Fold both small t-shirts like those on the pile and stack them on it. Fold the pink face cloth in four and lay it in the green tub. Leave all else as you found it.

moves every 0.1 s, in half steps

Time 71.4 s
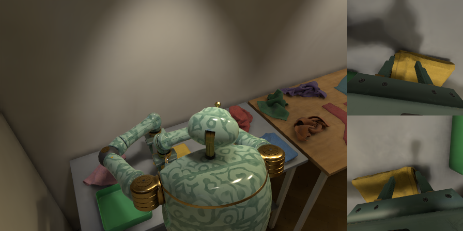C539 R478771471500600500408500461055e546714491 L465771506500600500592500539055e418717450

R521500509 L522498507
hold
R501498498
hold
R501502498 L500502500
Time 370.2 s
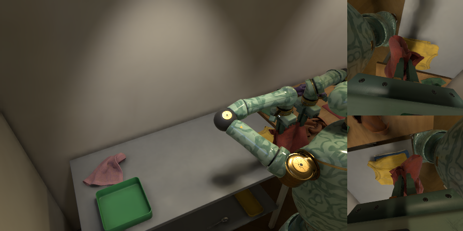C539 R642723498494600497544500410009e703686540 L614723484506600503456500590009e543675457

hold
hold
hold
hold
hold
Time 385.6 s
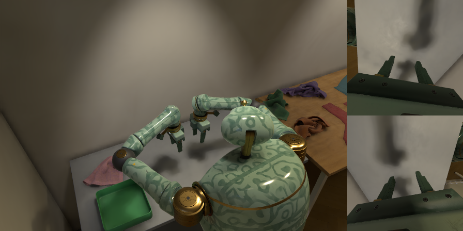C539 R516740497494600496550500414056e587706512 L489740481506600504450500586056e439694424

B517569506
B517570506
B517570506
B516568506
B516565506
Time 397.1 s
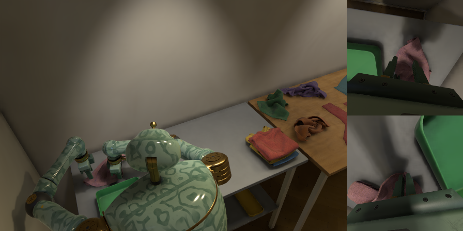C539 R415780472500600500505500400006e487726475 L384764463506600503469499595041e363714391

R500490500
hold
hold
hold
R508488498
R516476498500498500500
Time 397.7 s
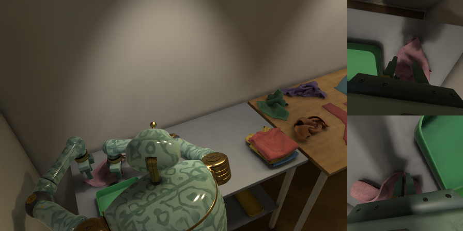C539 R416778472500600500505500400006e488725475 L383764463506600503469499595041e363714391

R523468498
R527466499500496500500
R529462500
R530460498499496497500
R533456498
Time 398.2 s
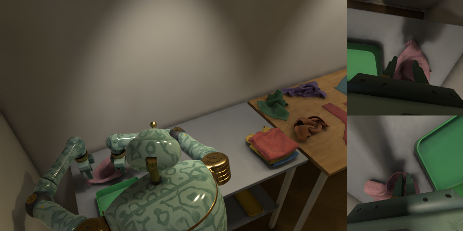C539 R423769472500600500508500400006e494721481 L384764463506600503469499595041e363714391

R536456500500498500500
R538456501500496500500
R539458499e530480520
R539460499498498499500
R539464499498498499500
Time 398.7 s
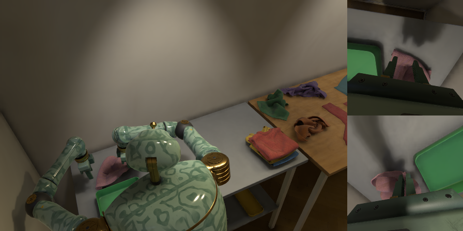C539 R432758472500600500511500401006e502714487 L383764463506600503469499595041e363714391

R536468500500496500500
R534472499
R531474501501496498500
R526478500
R517486499498498499500
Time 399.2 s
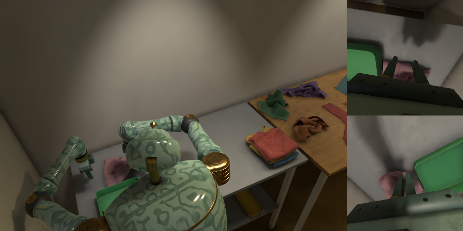C539 R440751472500600501514501401006e509709490 L383764463506600503469499595041e363714391

hold
hold
hold
hold
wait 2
R503482507503498502500 L503496499500498500500
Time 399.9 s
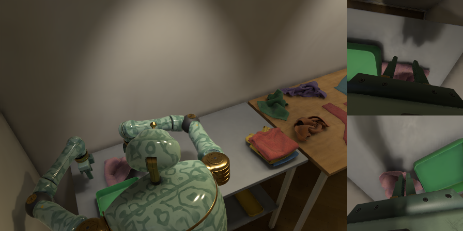C539 R441751472500600500514500401006e510708490 L384764463506600503469499595041e363714391

R505466515507496507500 L507494500500498500503
R506452520509496508500 L510492499499496502500
R507450519507496507500 L510492499
R507442519507496507500 L510490499499496502500
R510438518509496508500e517468504 L510490499
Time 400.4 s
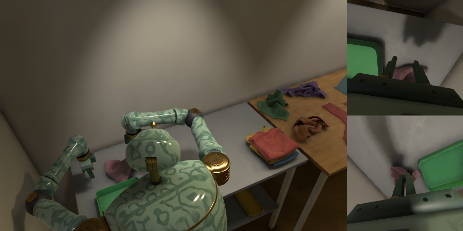C539 R442738477493600507517508402006e513701492 L386762463505600502466499594044e364713392

R511434517510496507500e515466503 L512488500501496503500
R512430515508496505500 L513488499499496502503
R513428513507496507500 L514490497499496502500
R511424512507496507495 L514490497
R513422509507496507500 L514488497499498502500
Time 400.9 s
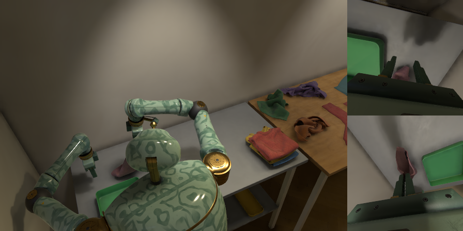C539 R445720481486598514520516403004e518690492 L389760463503600502464499593047e364710393

R513420506509496508500 L514486497499496502503
R514422504509496508500e518458495 L514488497
R513424502508496505500e514458493 L514488497499496502500
R513424499508494505500e513460492 L512488496
R513424499509494508500 L512488496499496502503
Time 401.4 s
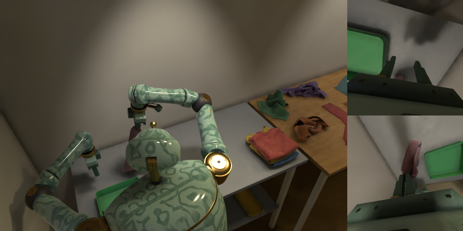C539 R448699482479596520523525406004e522678490 L392757462502600501461500592053e365708394

R512430496509496508500 L511490495
R512434496509496508500 L511490495499496502500
R512438493509496508500 L511490495
R510444492507496507500 L511492495499496502500
R510450492508496505500 L508492496
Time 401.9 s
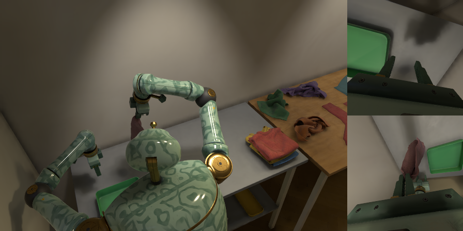C539 R451683481472592526524533409004e526669487 L395755461500600500457500590053e365705395

R507456493508496505500 L507494497500496500503
R504472493507496504500 L504494498500498500500
hold
hold
hold
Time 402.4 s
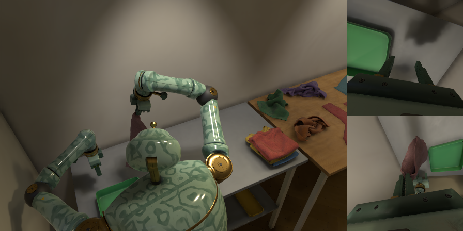C539 R452679480469591528525537410004e527666486 L395754461500600500457500590056e365704395

hold
R501498498
hold
hold
L501500498
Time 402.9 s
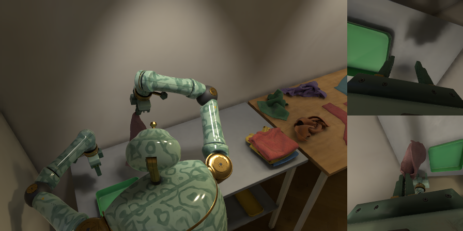C539 R452679480469591528525536410004e527666486 L395754461500600500457500590056e365704395

hold
hold
hold
B499496499
B496489498
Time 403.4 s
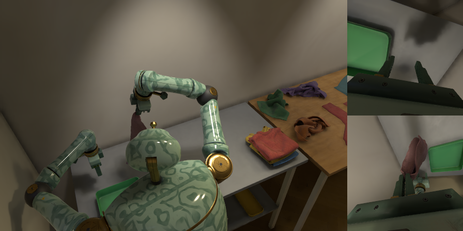C539 R453679480469591528525536410004e528666486 L396754461500600500457500590056e365704395

B493479496
R507498500501500503500 B490471494
B488463492
B485457491
B484452490
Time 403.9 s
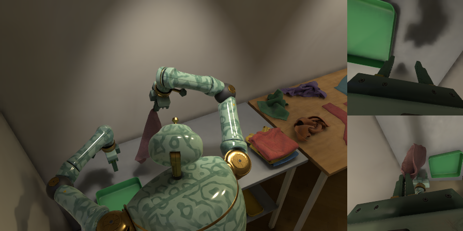C539 R474679486469591529522537410004e547666489 L417754468500600500459500591056e383704402

B483450489
B482448489
B482448489
B482449489
B484453490
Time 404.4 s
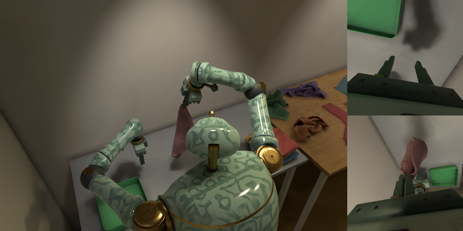C539 R507679492470591530519537409004e580666494 L449754478500600500463500593056e412704413

B486458491
B488465493
B490472494
B494481496
B497490497
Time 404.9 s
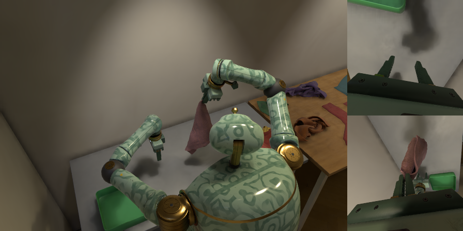C539 R526679496471590531517537409004e600666496 L468754482500600500465500594056e430704419

hold
hold
hold
hold
hold
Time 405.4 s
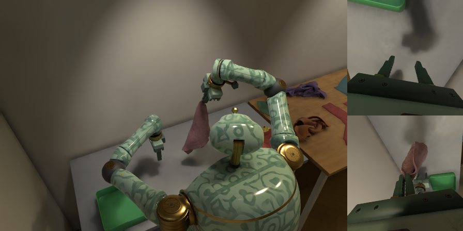C539 R526679496471591531517537408004e601666496 L467754482500600500465500594056e431704419

hold
hold
hold
hold
hold
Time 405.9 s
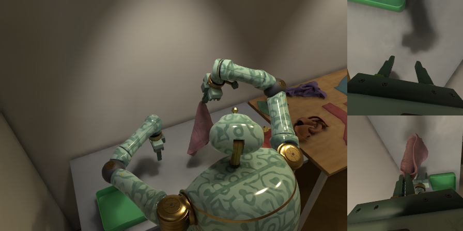C539 R526679496471591531517537408004e601666496 L467754482500600500465500594056e431704419

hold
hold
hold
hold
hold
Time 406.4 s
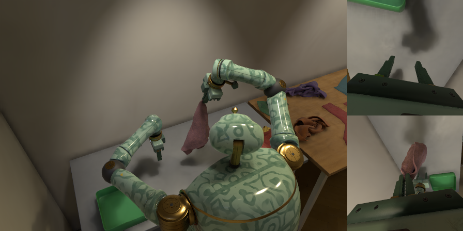C539 R526679496471591531517537408004e601666496 L467754482500600500465500594056e431704419

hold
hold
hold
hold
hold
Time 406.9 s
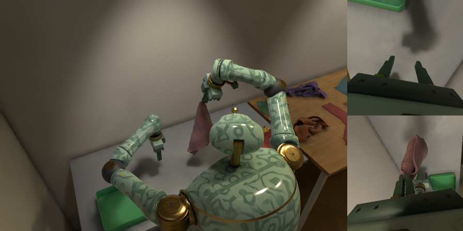C539 R526679496471591531517537408004e601666496 L467754482500600500465500594056e431704419

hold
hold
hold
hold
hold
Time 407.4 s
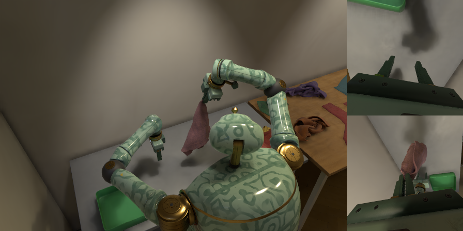C539 R526679496471591531517537408004e601666496 L467754482500600500465500594056e431704419

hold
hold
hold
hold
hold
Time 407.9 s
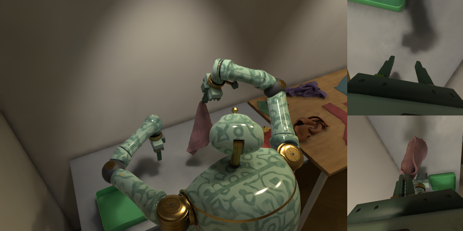C539 R526679496471591531517537408004e601666496 L467754482500600500465500594056e431704419

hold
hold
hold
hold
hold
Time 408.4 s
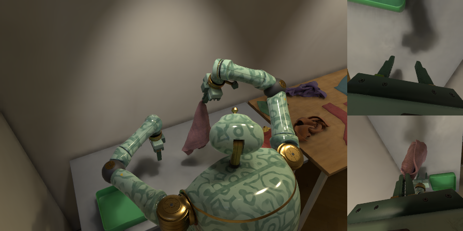C539 R526679496471591531517537408004e601666496 L467754482500600500465500594056e431704419

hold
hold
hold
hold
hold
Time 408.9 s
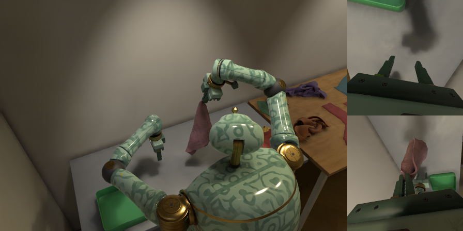C539 R526679496471591531517537408004e601666496 L467754482500600500465500594056e431704419

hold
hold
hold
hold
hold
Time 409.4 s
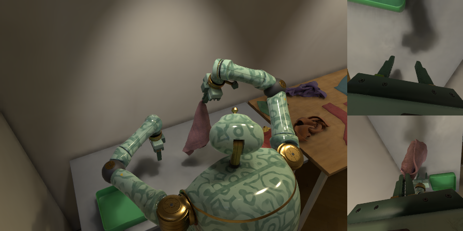C539 R526679496471591531517537408004e601666496 L467754482500600500465500594056e431704419

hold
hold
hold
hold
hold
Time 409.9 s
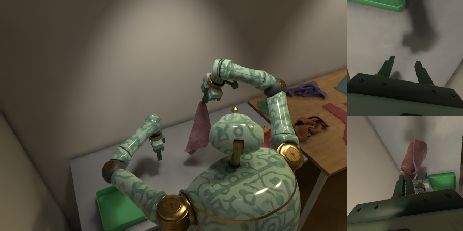C539 R526679496471591531517537408004e601666496 L467754482500600500465500594056e431704419

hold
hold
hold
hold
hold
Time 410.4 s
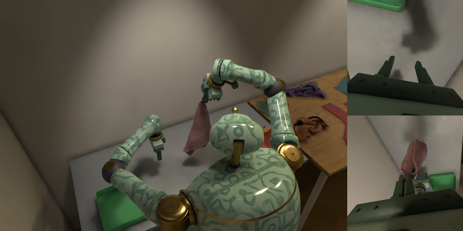C539 R526679496471591531517537408004e601666496 L467754482500600500465500594056e431704419

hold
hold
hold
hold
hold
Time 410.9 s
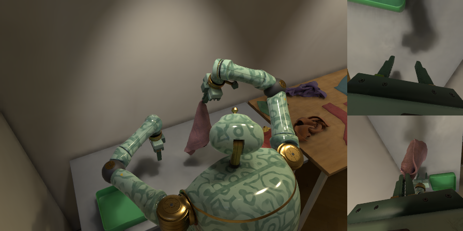C539 R526679496471591531517537408004e601666496 L467754482500600500465500594056e431704419

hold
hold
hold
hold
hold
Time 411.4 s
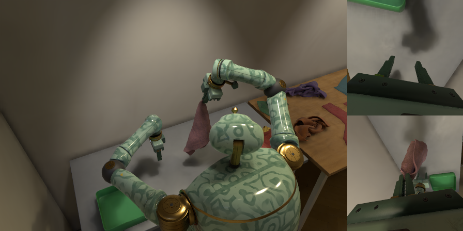C539 R526679496471591531517537408004e601666496 L467754482500600500465500594056e431704419

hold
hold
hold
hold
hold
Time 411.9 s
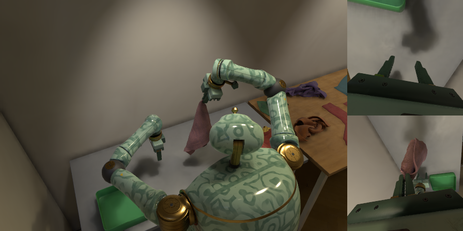C539 R526679496471591531517537408004e601666496 L467754482500600500465500594056e431704419

R501496498503486499500 L503492499505500492500
R501496498506472499500 L504486501510498481500
R501494498507470497500 L503482499511498476500
R500494500507476497500e504502501 L503480499512498474500
R500492500509480497500 L504478501513498477500
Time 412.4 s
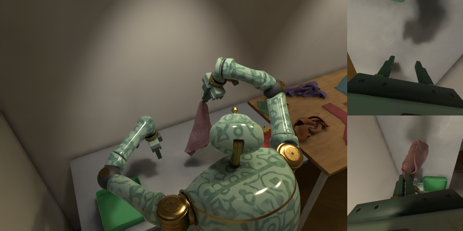C539 R526678496467590529535540415004e602668497 L468750483518598509463498593056e427707414

R501492498509480497500 L504476501513498477497
R501492498509476497500 L506474502512498474500
R501492498509474497500 L506474502512498474500
R499492497512474496500e500500500 L506472502511498476500
R499492497513474494500e507494497 L509470501513498477500
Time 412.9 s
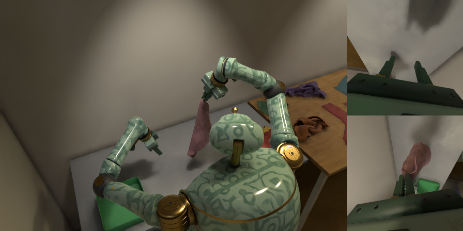C539 R525676496464588530554546429004e602669497 L470743483538591519461497592053e424711408

R501490498513472494500e500500500 L509468501514498475500
R501490498512472496500e498508503 L510470499511498476500
R500490500512470496500e503506502 L511468502511498476500
R502490501515470495500e504502501 L513468502511498476500
R501490498515470495500e504502501 L515466503514498475500
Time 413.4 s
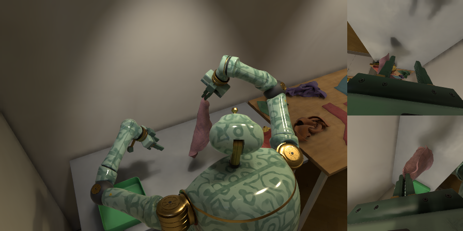C539 R526674496460586530572550452004e602670497 L473735484556578529458496591053e421714402

R501490498515470495500e498508503 L516468501514498475500
R501490498513472494500 L518470502512498474500
R501490498513472494500 L519470503512498474500
R501492498515472495500e497502501 L519474503511498476500
R499492497515474495500e506498499 L519474503513498477500
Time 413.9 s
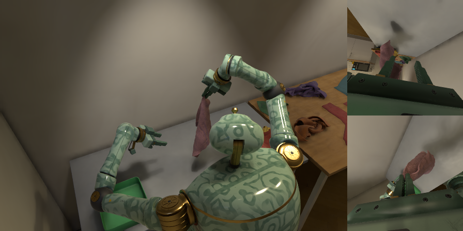C539 R526672496456585530583551478004e602671498 L477728485570560538455495589053e421720398

R501490498514476497500e507494497 L521474504513498477500
R501490498512476496500 L522476503514498475497
R501492498512476496500 L522478503512498474500
R500494500512478496500 L521482504511498476500
R500494500511482498500 L521484504511498476500
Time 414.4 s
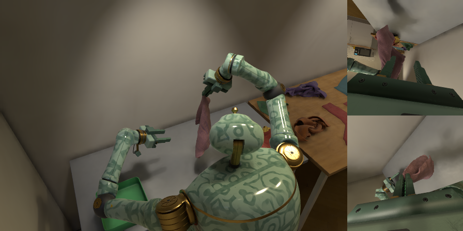C539 R526670496453583531587549501004e602672498 L483722486580540545453496588050e423727396

R501492498509482497500 L522484503514498475500
R501494498509484497500 L518484502514498475500
R499496497508488498500 L513486502511498479500
R499496497504492501500 L509492501507500486500
R501496498
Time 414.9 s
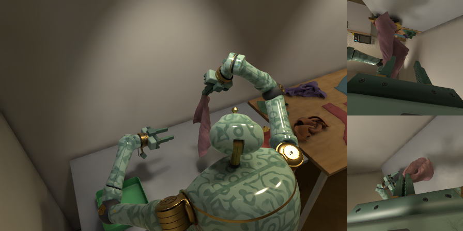C539 R525669496451582530587548513004e602673498 L486719487585521549451496587050e426735394

hold
hold
hold
hold
hold
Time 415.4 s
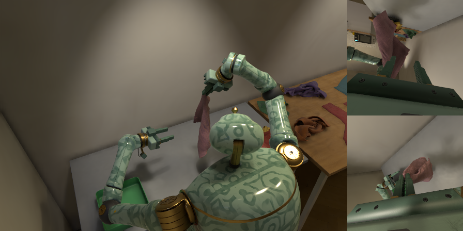C539 R526669496451582530587548513004e602673498 L486719487585521549451496587050e426735394

hold
hold
hold
hold
hold
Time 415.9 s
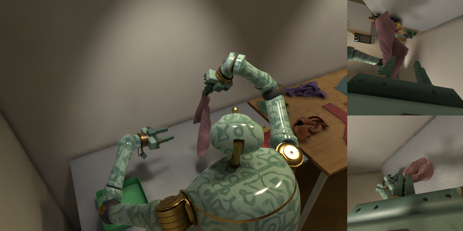C539 R526669496451582530587548513004e602673498 L486719487585521549451496587050e426735394

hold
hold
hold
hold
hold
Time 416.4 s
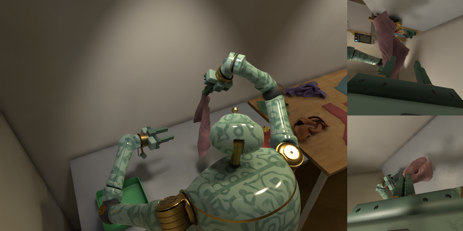C539 R526669496451582530587548513004e602673498 L486719487585521549451496587050e426735394

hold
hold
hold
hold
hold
